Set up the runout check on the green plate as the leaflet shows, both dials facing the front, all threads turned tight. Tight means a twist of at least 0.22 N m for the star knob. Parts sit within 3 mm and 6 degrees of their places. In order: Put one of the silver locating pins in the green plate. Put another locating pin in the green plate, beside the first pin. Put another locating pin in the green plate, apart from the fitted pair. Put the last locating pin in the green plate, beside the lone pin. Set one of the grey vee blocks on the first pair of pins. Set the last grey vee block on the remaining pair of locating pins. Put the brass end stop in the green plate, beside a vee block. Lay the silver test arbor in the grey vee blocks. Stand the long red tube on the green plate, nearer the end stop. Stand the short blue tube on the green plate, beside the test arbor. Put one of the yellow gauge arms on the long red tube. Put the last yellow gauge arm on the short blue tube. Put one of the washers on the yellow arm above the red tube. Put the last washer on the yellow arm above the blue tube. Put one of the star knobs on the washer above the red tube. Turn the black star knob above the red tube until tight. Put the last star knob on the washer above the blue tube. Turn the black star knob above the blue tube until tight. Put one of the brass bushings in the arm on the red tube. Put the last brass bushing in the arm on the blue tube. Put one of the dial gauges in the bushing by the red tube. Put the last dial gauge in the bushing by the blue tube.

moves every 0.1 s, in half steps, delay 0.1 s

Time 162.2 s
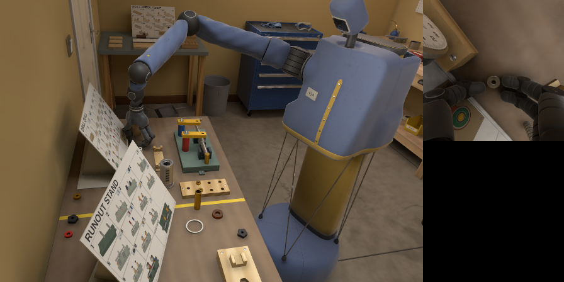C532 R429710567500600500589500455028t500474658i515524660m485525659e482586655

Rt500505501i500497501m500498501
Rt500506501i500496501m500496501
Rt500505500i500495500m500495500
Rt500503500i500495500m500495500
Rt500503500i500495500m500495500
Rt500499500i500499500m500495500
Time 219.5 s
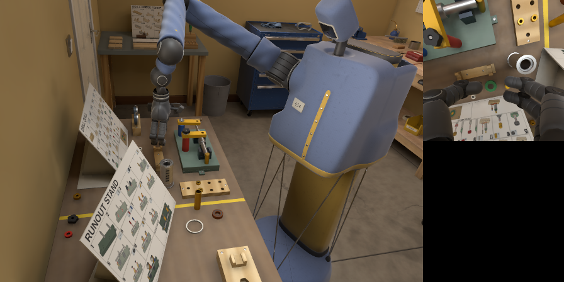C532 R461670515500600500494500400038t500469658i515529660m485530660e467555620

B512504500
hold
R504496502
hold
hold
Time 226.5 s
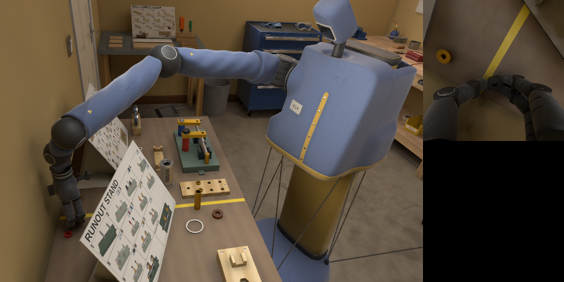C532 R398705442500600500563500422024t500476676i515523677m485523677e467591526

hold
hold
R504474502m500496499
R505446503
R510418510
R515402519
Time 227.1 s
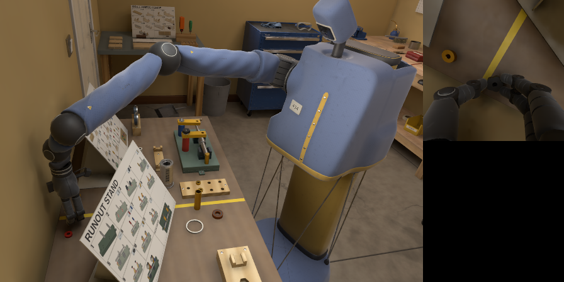C532 R398698442500600500563500422024t500476676i515523677m485523677e467585529

R522382531e505428529
R525372541e509416539
R529366546
R530366547502500499500
R530366547
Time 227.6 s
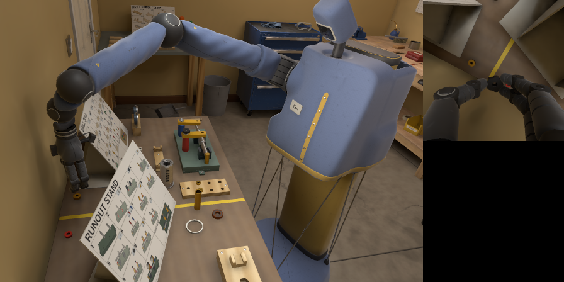C532 R404665452499600499563500423024t500476676i515523677m485523677e468561545

R533372548503496497500e523426535
R535396554503478497500e531416539
R538426557502456499500e529422549
R536458558502436499500e519446552
R533484553502424496500e510464548
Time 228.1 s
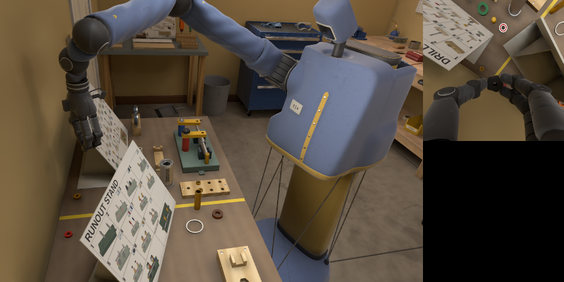C532 R412639466498600500579501439024t500476676i515523677m485523677e475539561

R529502549502420496500e505476545
R529508546502420499500e498488548
R529510543502420499500
R529512543502418499500
R530514540499418498500
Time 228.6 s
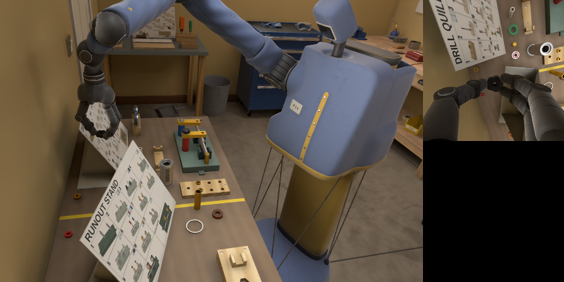C532 R420641480499600500598501518024t500476676i515523677m485523677e476533576

R527516540499420498500e488510548
R526514538502420499500e482520545
R526516538502420499500e493508539
R526514538502418499500e491512543
R529512539500418500500e489514544
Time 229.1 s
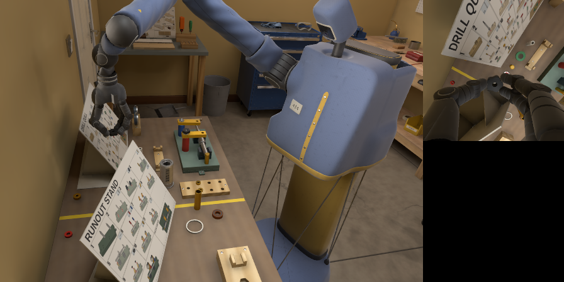C532 R427646491499600500559501581024t500476676i515523677m485523677e475534589

R527514540500420500500e489516544
R526514538502420499500e488520543
R526516538502420499500
R526516538502420499500
R527514540502418499500e491520546
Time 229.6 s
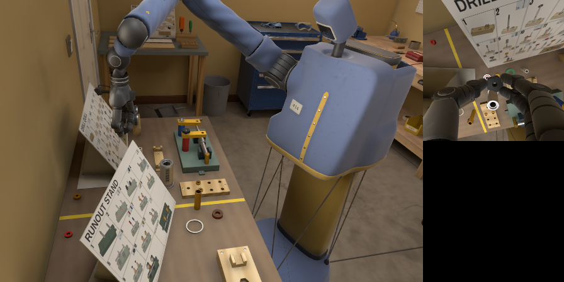C532 R432650500499600500494500600024t500476676i515523677m485523677e474536601

R528514541502418499500e489526550
R528520544500420497500e498512545
R528518544499420498500e498516548
R532522546500420500500e490532554
R532532549502422499500
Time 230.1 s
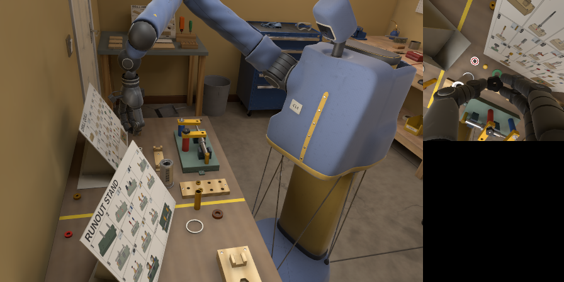C532 R440656514499600499422500562024t500476676i515523677m485523677e473541616

R528546541502436499500
R522554531500454500500
R514538517500476500500
R507512505500492500500
hold
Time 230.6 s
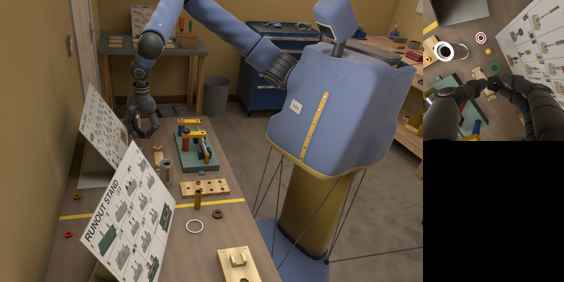C532 R444667521500600499405500530024t500476676i515523677m485523677e471546622

hold
R503496500
hold
hold
R502496499
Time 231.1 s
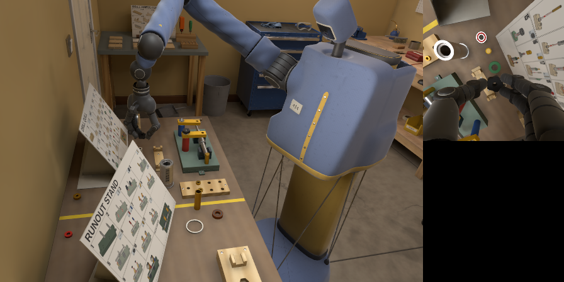C532 R444667521500600499405500530024t500476676i515523677m485523677e471546622

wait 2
R503496500
hold
B498499500
B490496500
B479491500
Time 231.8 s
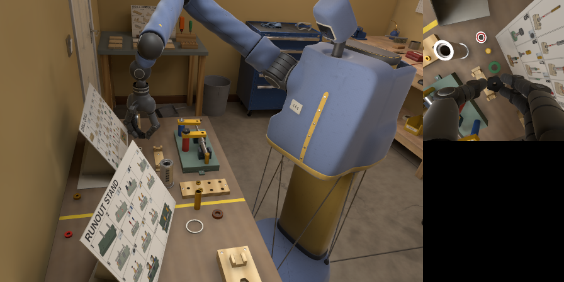C532 R444667521500600499405500530024t500476676i515523677m485523677e472545624

B468486500
B458482499
B450479499
B445477499
B441475499
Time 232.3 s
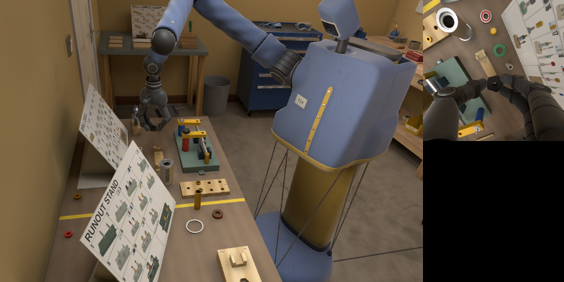C532 R457666542500600499405500531024t500476676i515523677m485523677e486545646

B440475499
B441475499
B446477499
B452479499
B459483499
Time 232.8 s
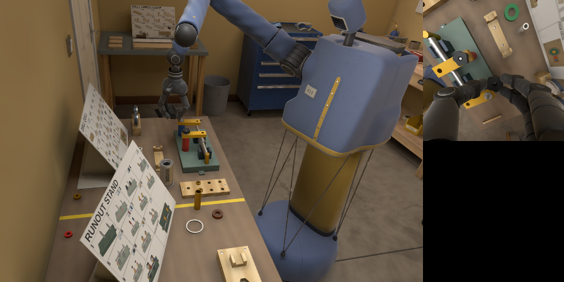C532 R474666570500600499405500531024t500476676i515523677m485523677e503546673

B469487499
B480491499
hold
hold
hold
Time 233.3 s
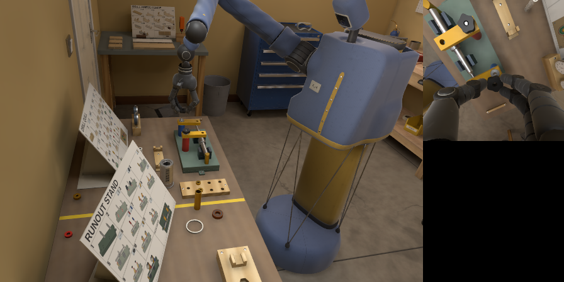C532 R480667581500600499405500531024t500476676i515523677m485523677e508546682

hold
hold
hold
hold
hold
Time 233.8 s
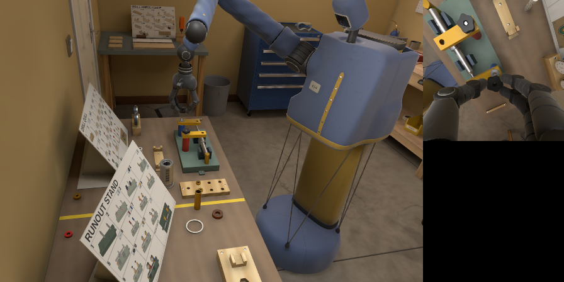C532 R481666582500600499405500531024t500476676i515523677m485523677e509546683

R499518493e482530497
R498536488e470552491
R498532491e477542493
R500512497
R504502499
